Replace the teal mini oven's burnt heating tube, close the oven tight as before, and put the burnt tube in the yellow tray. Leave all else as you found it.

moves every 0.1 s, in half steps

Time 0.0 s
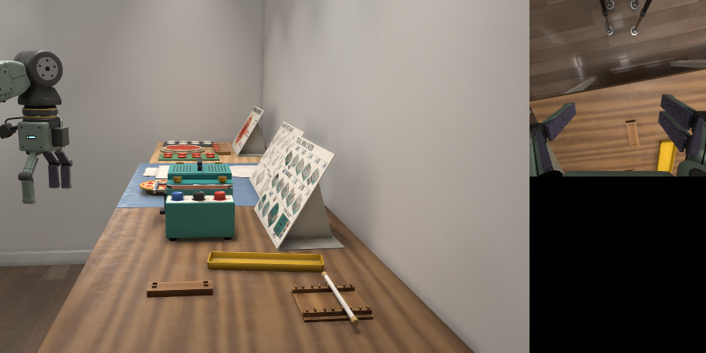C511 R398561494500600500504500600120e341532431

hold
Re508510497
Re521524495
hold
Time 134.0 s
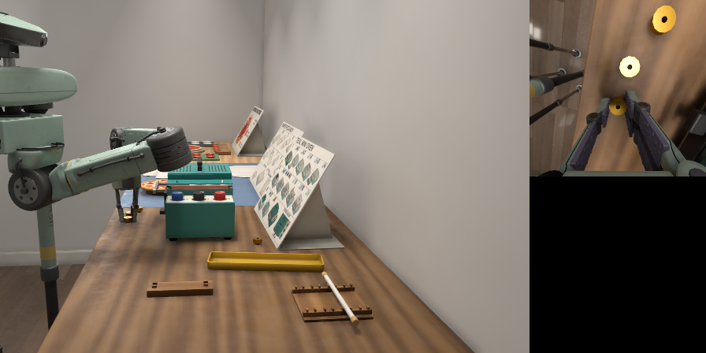C511 R398613637500600500592500540024e447547561

hold
R500500500
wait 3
R500500500500500500514
hold
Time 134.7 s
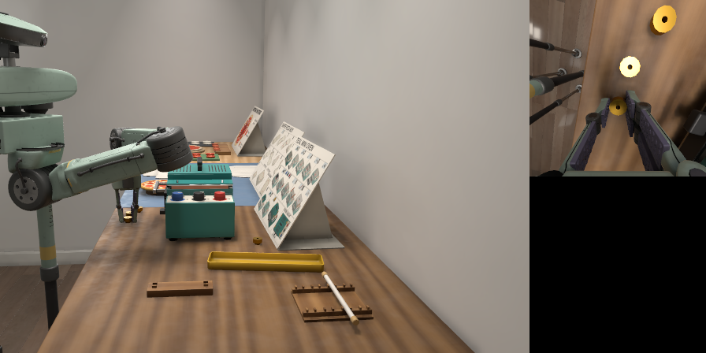C511 R398613637500600500592500540028e447547561

hold
hold
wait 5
R500502500
hold
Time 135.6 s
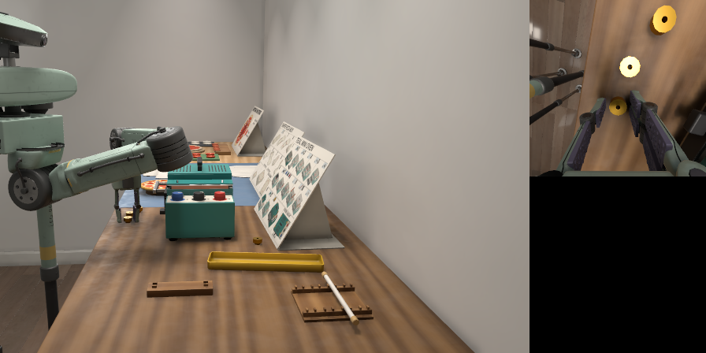C511 R398613637500600500592500540038e447547561

hold
hold
R500480500
R500460500500500500496
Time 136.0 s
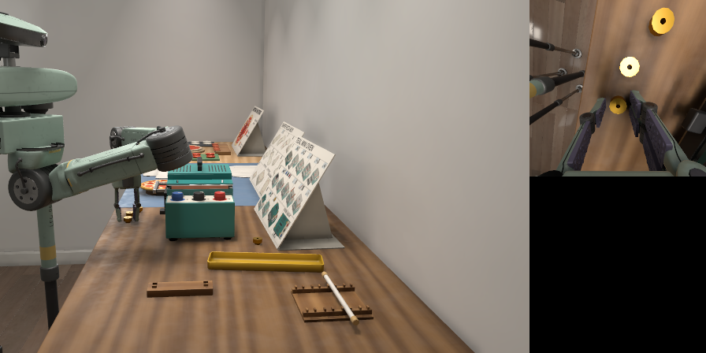C511 R398611637500600500592500540038e447547561

R500438500500504500500
R502422502498506500500
R511406502498510500500
R521398505500512500500
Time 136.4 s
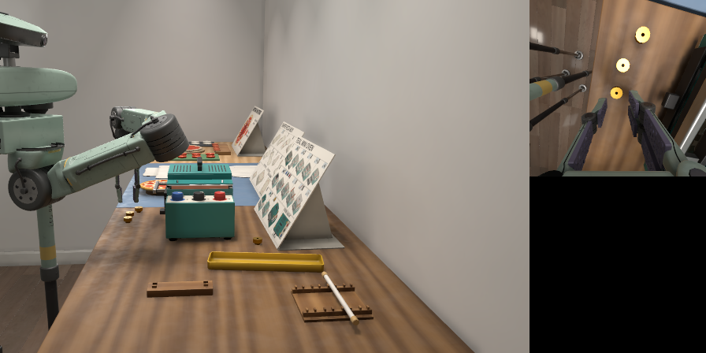C511 R399594637500600500594500535034e444540559

R537398506500514500500
R552406510498514500500
R569416515498516500500
R582424517500516500500
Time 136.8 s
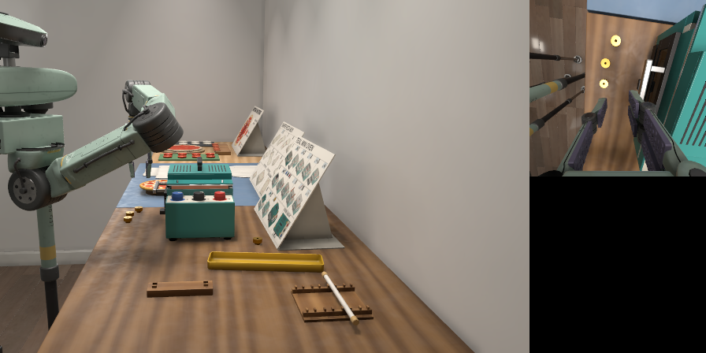C511 R410575640500600500597500525034e441533556

R592434520500516500500e496492503
R596444519500514500500
R601452522500512500500
R601458522500510498500
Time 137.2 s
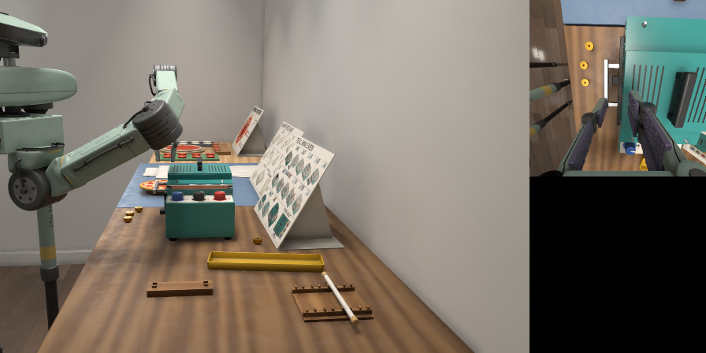C511 R430563644499600500599501516034e440532558

R607464523500508498500
R605472522
R592488518
R573502514
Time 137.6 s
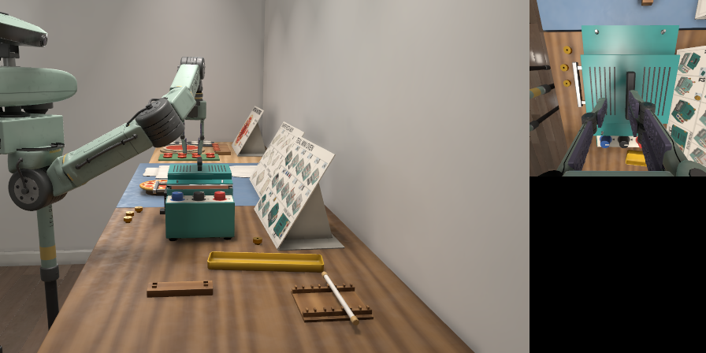C511 R449559648499600500599501514034e440532564

R542526509
R521546505
R506552501
R502544500
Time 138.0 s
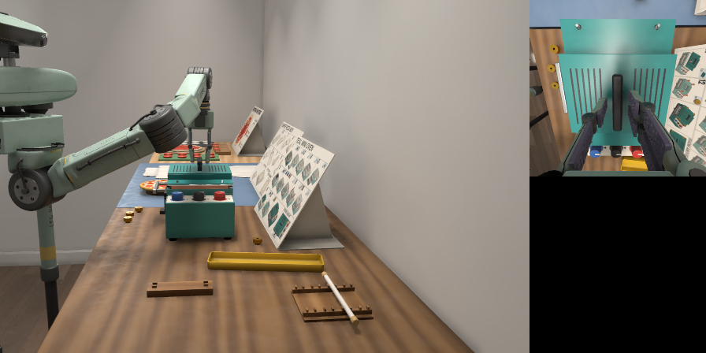C511 R453567648500600500599500514034e442535564

R500524500
hold
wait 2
R500500500500500500473
hold
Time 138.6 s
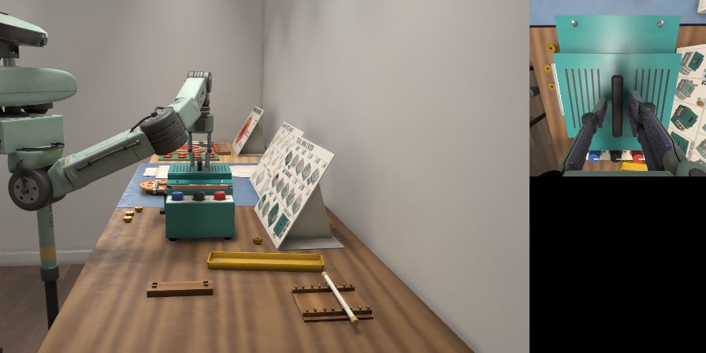C511 R453569648500600500599500514034e443537563

hold
hold
hold
R500500500
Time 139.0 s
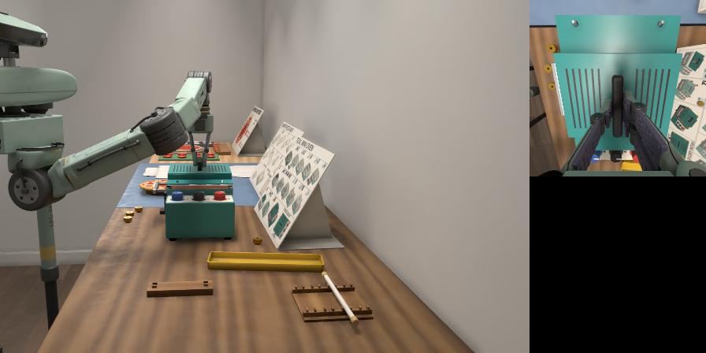C511 R453569648500600500599500514015e443537563

hold
hold
hold
hold
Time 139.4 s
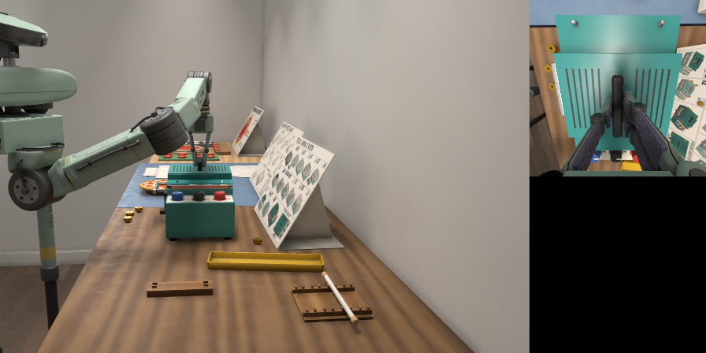C511 R453569648500600500599500514015e443537563

hold
hold
R500484500
R500466500
R500456498500500498500
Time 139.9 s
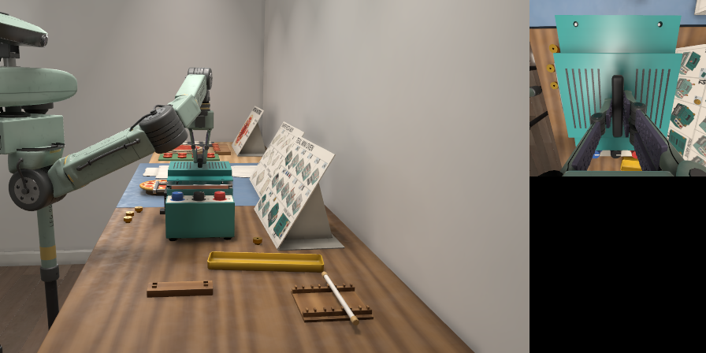C511 R454565648500600500599500514015e442535564

R499456492
R505464467500504500500
R510474440500508500500
R518486408500512500500
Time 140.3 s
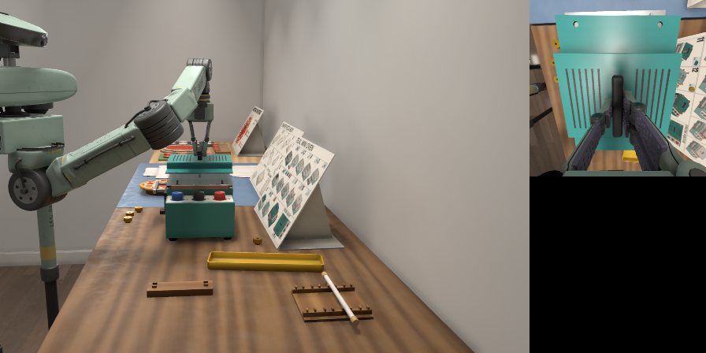C511 R455559640501600500599499510015e440532559

R519494392500514500500
R519500381500516500500
R519504381498518500500e480522402
R520506383498518502500e475524407
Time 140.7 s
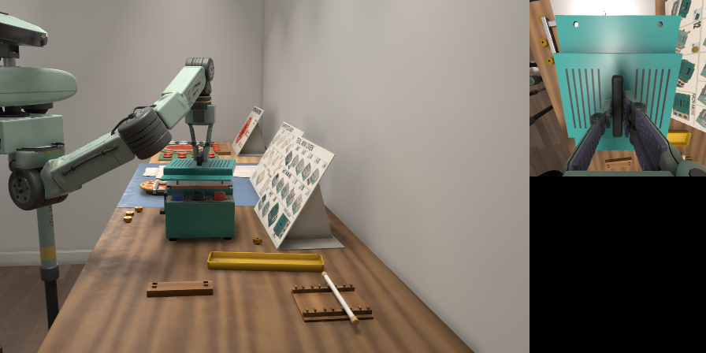C511 R459560616501600500600499499015e437535539

R522508383498518502500e458508405
R520510383498518500500e444494406
R520512383498518500500e443500412
R520512385500520500500
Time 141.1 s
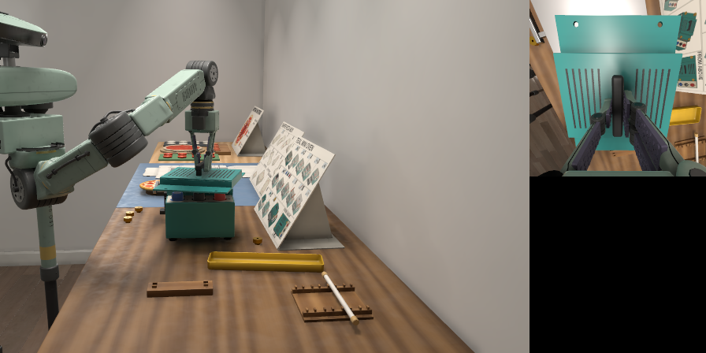C511 R463563593500600500599500486015e427536520

R522514383500520500500e439508423
R520514383500520500500e432496430
R520514383498520500500e435502438
R520516385498520500500e444516444
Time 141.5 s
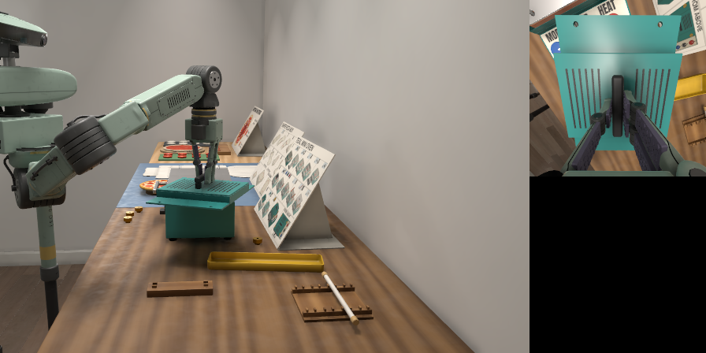C511 R467566569500600500596500472015e415538505

R520518385498520500500e448518452
R518518386500520500500e436496458
R518518386500522500500e439494463
R520520383500522500500e450504468
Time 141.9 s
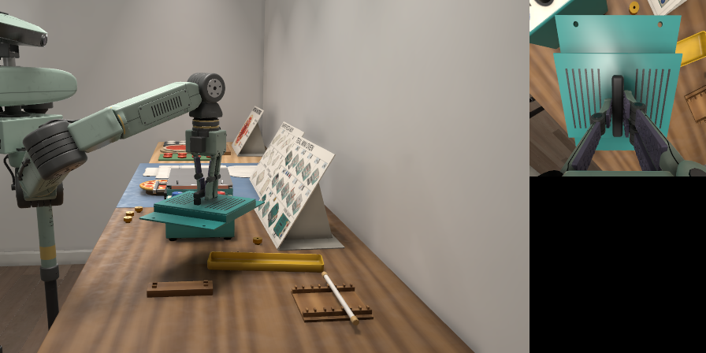C511 R471571546500600500591500458015e403539496

R522522383498520500500
R520522385498520500500
R518522388498520500500
R519524390500520498500
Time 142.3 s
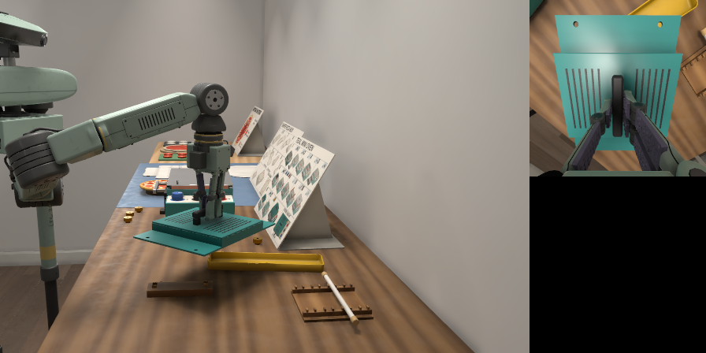C511 R475576522500600500584500446015e396543491

R521526389500520498500
R520528385500520500500e479498493
R519528390498518500500e486492498
R518528388498518498500e495502497
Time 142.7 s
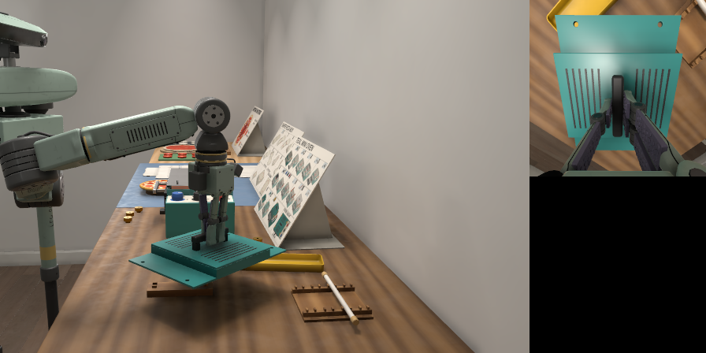C511 R479582499500600500576500435015e392545489

R521532391498518498500e506516497
R521538389500518500500
R521542393498516500500
R519548402498514498500
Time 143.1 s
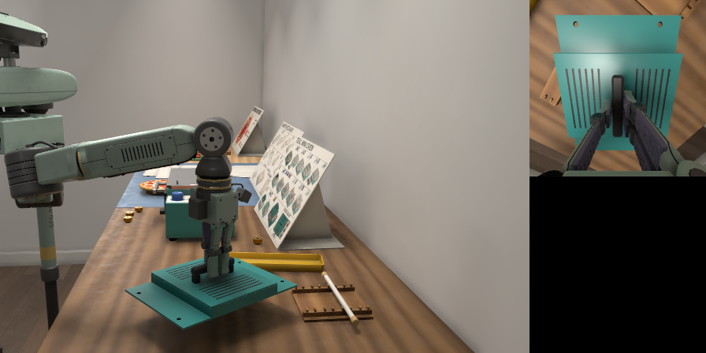C511 R483591476500600501568501426015e395549489

R516554412498514498500
R512554439498512498500
R509552466498508500500
R507540491
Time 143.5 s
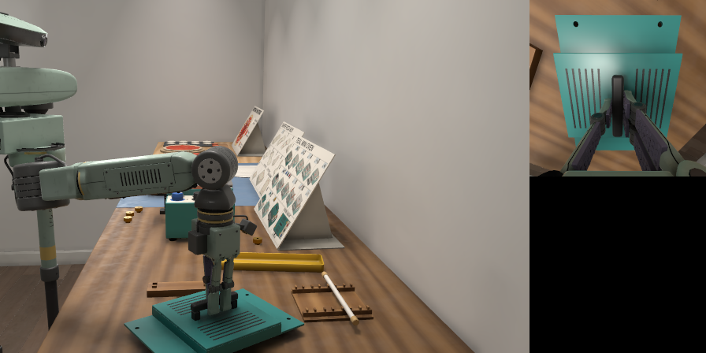C511 R485603465500600500562500422015e398555488

R502528500500500500500
R500512502
R500502502
hold
hold
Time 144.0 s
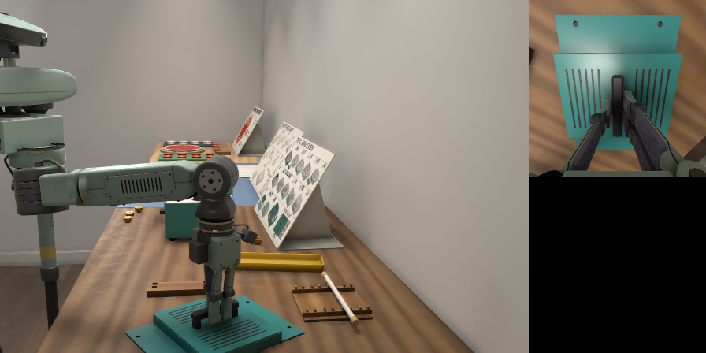C511 R485606465500600500562500422015e398557488

R500500500500500500519
hold
hold
hold
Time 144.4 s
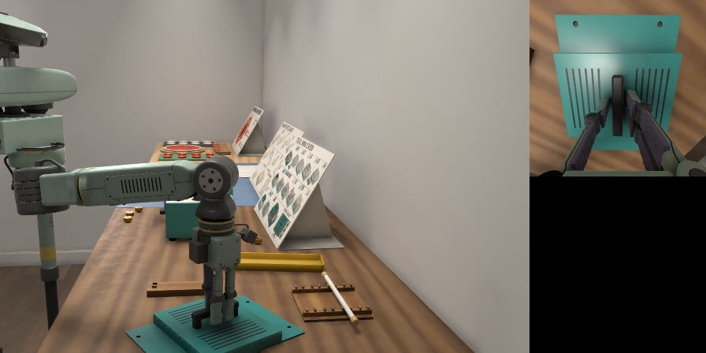C511 R485606465500600500562500422031e399557488

hold
hold
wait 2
R500480500
R500458500500500500490
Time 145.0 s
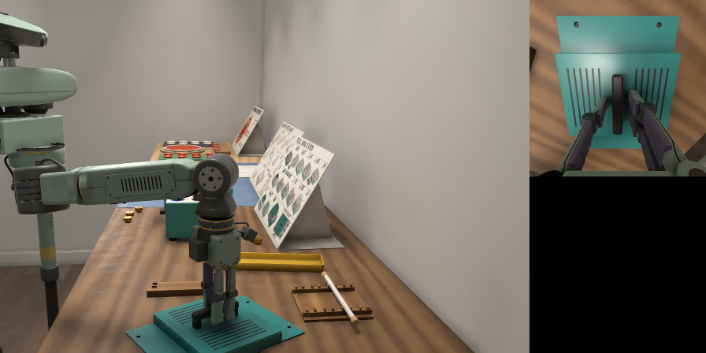C511 R485603465500600500562500422034e399557488

R499446504
R498450511500498500500
R494452535500494500500
R490452562500490500500
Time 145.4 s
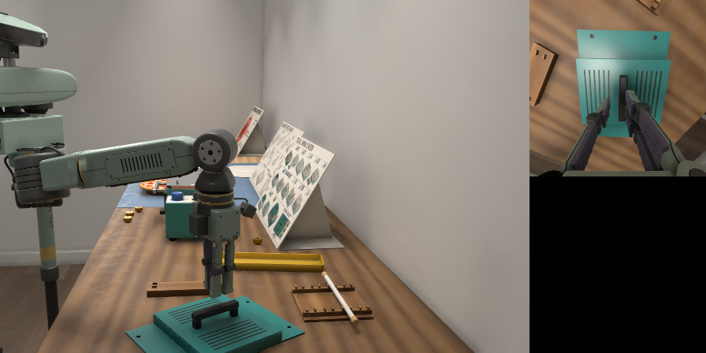C511 R484593470500600500564500423024e399552489

R484456588500486500500
R482462604500484500500
R480466613500482500500
R480470615502482502500
